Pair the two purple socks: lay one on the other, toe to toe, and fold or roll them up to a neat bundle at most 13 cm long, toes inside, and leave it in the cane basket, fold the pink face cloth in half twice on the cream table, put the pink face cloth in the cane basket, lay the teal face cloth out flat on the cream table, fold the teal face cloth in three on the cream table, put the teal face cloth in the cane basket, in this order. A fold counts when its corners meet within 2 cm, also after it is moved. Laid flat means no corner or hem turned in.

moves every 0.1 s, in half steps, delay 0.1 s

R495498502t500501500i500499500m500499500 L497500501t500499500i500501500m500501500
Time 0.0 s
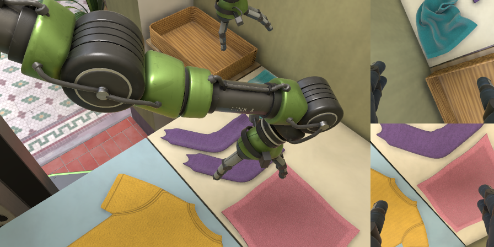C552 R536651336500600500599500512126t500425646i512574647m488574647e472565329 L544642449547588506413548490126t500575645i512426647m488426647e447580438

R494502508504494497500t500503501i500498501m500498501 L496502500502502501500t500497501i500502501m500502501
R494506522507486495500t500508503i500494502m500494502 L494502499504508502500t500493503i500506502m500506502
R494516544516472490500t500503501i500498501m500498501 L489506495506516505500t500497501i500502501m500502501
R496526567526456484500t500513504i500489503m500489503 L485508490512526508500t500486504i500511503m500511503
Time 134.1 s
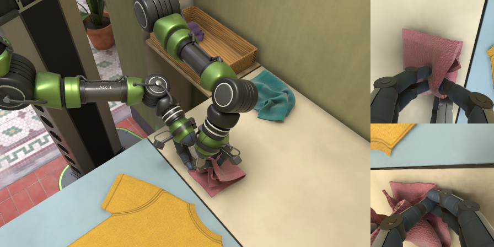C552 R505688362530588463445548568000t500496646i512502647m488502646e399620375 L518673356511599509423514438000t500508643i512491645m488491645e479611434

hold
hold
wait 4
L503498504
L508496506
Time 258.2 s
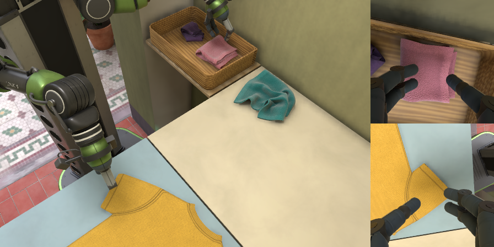C552 R451665340499600500446499584033t500474645i512525647m488525647e364612392 L530669488520598508570492429041t500529646i512472647m488472647e432615454

L508504502515496510500t500525500i500474500m500474500
L511504501517496511500t500520499i500479499m500479499
L511504501519496511500i500487499m500487499
L511504501518496513500
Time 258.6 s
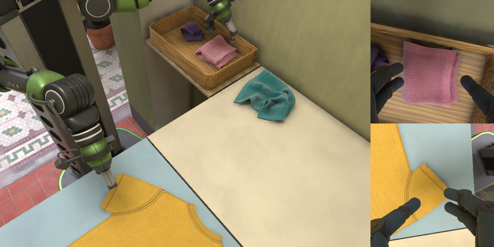C552 R451665340499600500446499584033t500474645i512525647m488525647e364612392 L531670489514598516571501430089t500554646i512448647m488448647e432616457

L510504503520496514500t500502500
L511504501519496511500
L509506500519498511500
L510510498518498509500
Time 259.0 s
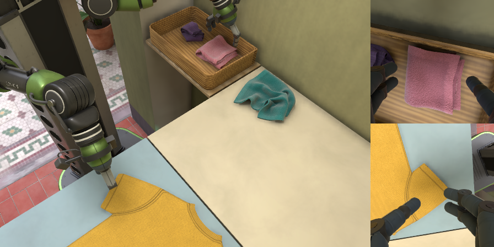C552 R451665340499600500446499584033t500474645i512525647m488525647e364612392 L533670489506596528572515433099t500559645i512442646m488443646e434617462

L509516495518500504500
L510522494517500502500
L509524491518500500500
L511526492516500499500
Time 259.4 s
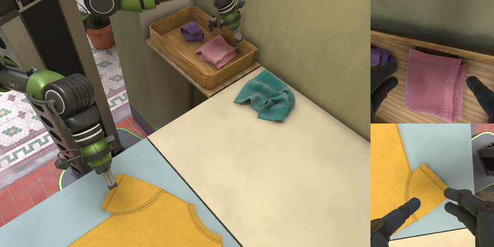C552 R451665340499600500446499584033t500474645i512525647m488525647e364612392 L535672489502592539572526436099t500559646i512442646m488443646e436618465

L512526490517502497500
L511526492514502498500
L509524491512502497500
L508522497
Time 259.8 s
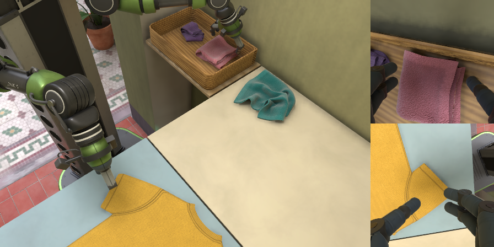C552 R451665340499600500446499584033t500474645i512525647m488525647e364612392 L537676488503588548572532438099t500559646i512442646m488443646e437618467

L506524501504500500500
L505522504
L503522504
L504518502
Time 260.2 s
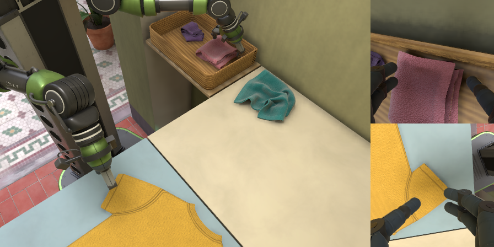C552 R451665340499600500446499584033t500474645i512525647m488525647e364612392 L538680488503586551572534439099t500559646i512442646m488443646e438618468

L504514502
hold
hold
hold
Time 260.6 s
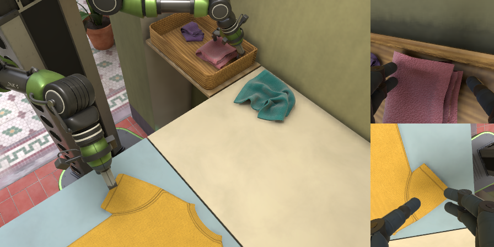C552 R451665340499600500446499584033t500474645i512525647m488525647e364612392 L539683488503586551572534439099t500559646i512442646m488443646e439618468

L496502503
L495502506
L493502510499500497500
L492502512
L492502512
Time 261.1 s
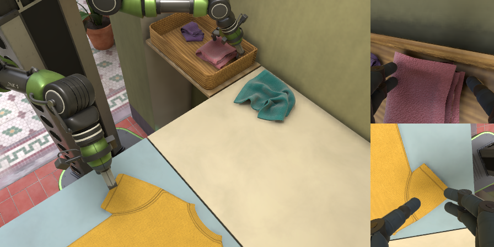C552 R451665340499600500446499584033t500474645i512525647m488525647e364612392 L538683489503586551572533439099t500559646i512442646m488443646e438618468

L492502512
L492502512
L492502512
L496502509
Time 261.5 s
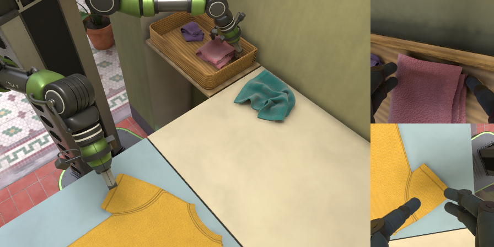C552 R451665340499600500446499584033t500474645i512525647m488525647e364612392 L537683491504586551572533439099t500559646i512442646m488443646e437618467

L496502507
hold
hold
hold
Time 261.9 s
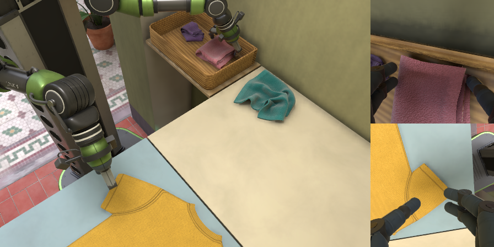C552 R451665340499600500446499584033t500474645i512525647m488525647e364612392 L536683492504586551572533439099t500559646i512442646m488443646e436618466

L499502502
L498502504
L497502505
L497502505
L496502507
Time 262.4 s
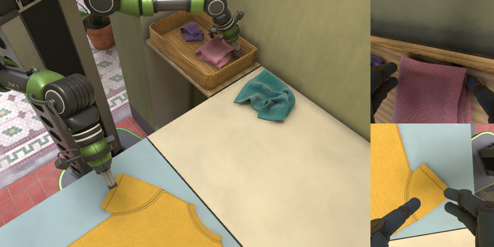C552 R451665340499600500446499584033t500474645i512525647m488525647e364612392 L536683493504586551572533439099t500559646i512442646m488443646e436618466

L496502507502500501500
L496502507
hold
L500502500
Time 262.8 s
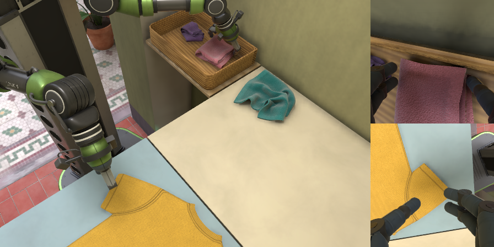C552 R451665340499600500446499584033t500474645i512525647m488525647e364612392 L535683494504586552572533439099t500559646i512442646m488443646e436618466

L500500496
L503498490
L503496488
L505492485
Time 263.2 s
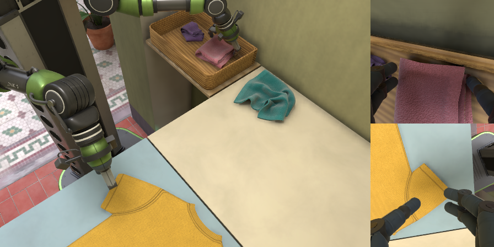C552 R451665340499600500446499584033t500474645i512525647m488525647e364612392 L535682493504586552572533439099t500559646i512442646m488443646e436618466

L505488485
L503484484
L503484486
L500486487
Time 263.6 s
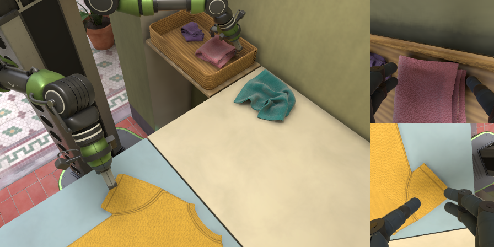C552 R451665340499600500446499584033t500474645i512525647m488525647e364612392 L536680490504586552572533439099t500559646i512442646m488443646e436618467

L500490491
hold
hold
hold
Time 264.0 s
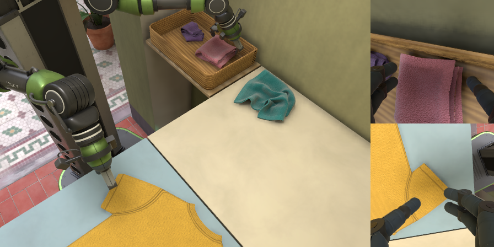C552 R451665340499600500446499584033t500474645i512525647m488525647e364612392 L536678489504586552572533439099t500559646i512442646m488443646e436618468

L496502503499500502500
L493504505
L487506509
L486510511
L487512509
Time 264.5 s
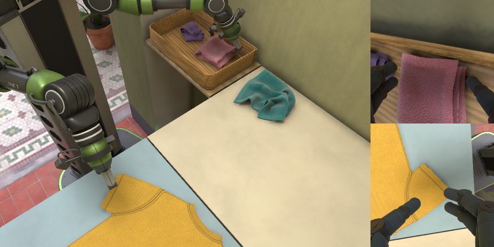C552 R451665340499600500446499584033t500474645i512525647m488525647e364612392 L535678490503586551572534439099t500559646i512442646m488443646e435617467

L493516505498500499500
L496518503
L498518504
L498514504
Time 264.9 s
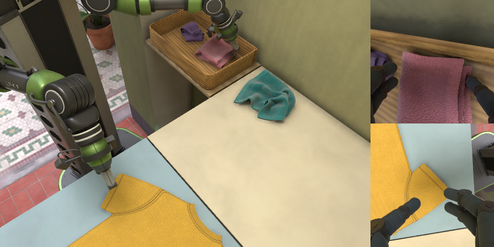C552 R451665340499600500446499584033t500474645i512525647m488525647e364612392 L534681491503586551572533439099t500559646i512442646m488443646e434617467

L499512502
hold
hold
hold
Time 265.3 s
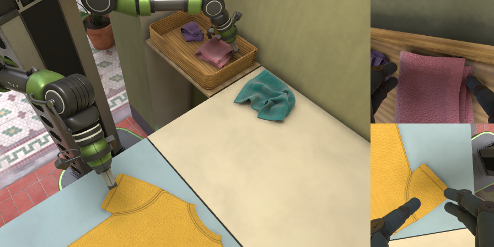C552 R451665340499600500446499584033t500474645i512525647m488525647e364612392 L534682491503586551572533439099t500559646i512442646m488443646e434617466

L499502502
L498504504
L499504506502500501500
L501504507
L503502508
L505502509
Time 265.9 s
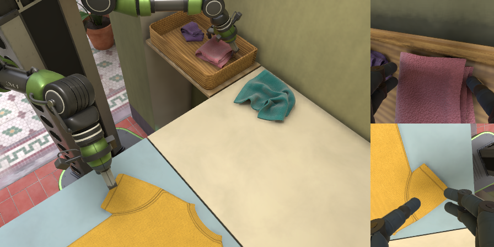C552 R451665340499600500446499584033t500474645i512525647m488525647e364612392 L534683492503586551572534439099t500559646i512442646m488443646e434617466

L506502510
L506504510t500501500
hold
L502502505
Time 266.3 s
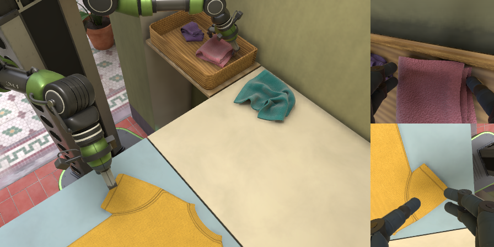C552 R451665340499600500446499584033t500474645i512525647m488525647e364612392 L535683493503586551572534439100t500559646i512442646m488443646e435617466

L501502503
hold
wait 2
L500500500t500499500
L500498500
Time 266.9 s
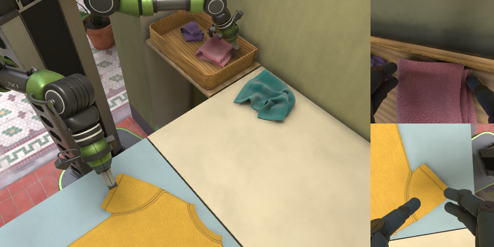C552 R451665340499600500446499584033t500474645i512525647m488525647e364612392 L535683494503586551572534439100t500560646i512442646m488443646e436618466

L501492498501500498500
L502488496
L502482492
L502478487
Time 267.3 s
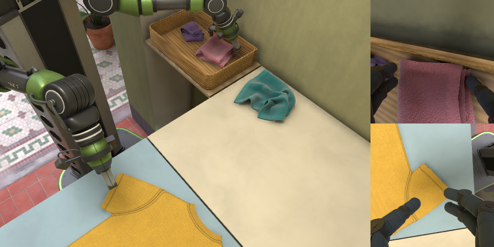C552 R451665340499600500446499584033t500474645i512525647m488525647e364612392 L535681494504586552572533439099t500559646i512442646m488443646e436617466

L502480487
L503484490
L503492495
hold
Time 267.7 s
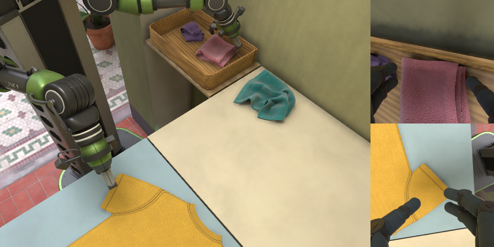C552 R451665340499600500446499584033t500474645i512525647m488525647e364612392 L536677492504586552572533439099t500559646i512442646m488443646e435617467

hold
hold
L498502499496498500500t500496500i500505500m500505500
L496502500490496497500t500488500i500513500m500513500
L491502500486494497500t500488500
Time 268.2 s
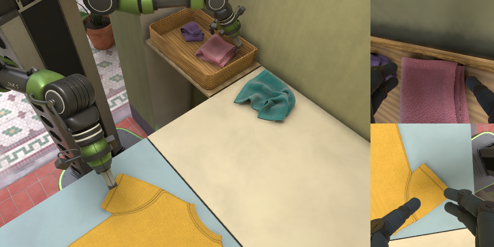C552 R451665340499600500446499584033t500474645i512525647m488525647e364612392 L536677491504586550572533439096t500557646i512444646m488444646e435617467

L489502499482494496500t500488500i500513500m500513500
L487502498479494497500t500494500i500505500m500501500
L487502498478492496500t500496500i500504500m500504500
L487502498477492498500t500497500i500503500m500504500
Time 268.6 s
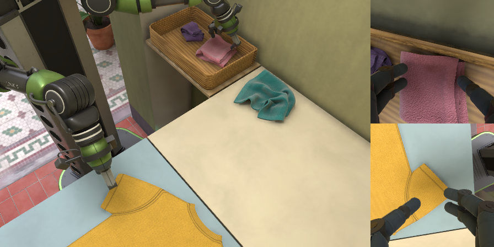C552 R451665340499600500446499584033t500474645i512525647m488525647e364612392 L534677491504591541575524439071t500545646i512457646m488456646e434617465

L487502498477492498500t500495500i500505500
L488502497477492498500t500499500i500501500m500501500
L488504497477492498500t500494499i500505500m500504500
L487504498477492498500t500498500i500502500m500502500
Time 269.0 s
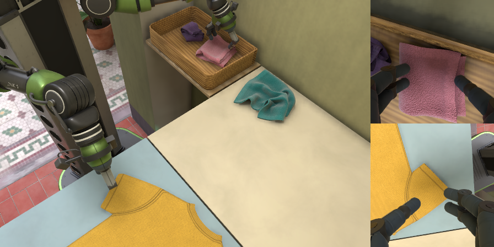C552 R451665340499600500446499584033t500474645i512525647m488525647e364612392 L532677490504596527579514440064t500541646i512460646m488460646e433617462

L487504498479492498500t500495500i500504500m500504500
L487504498479492498500t500500501i500500501m500501500
L489504499480492499500t500501500i500499500
L491510500484494501500i500499500
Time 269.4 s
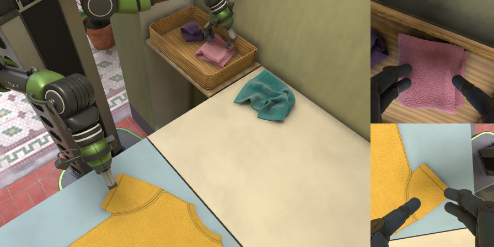C552 R451665340499600500446499584033t500474645i512525647m488525647e364612392 L530678489504599514582505443058t500538646i512463647m488462646e434616459

L494516499488496501500
L496524498
L498526499
L500524500
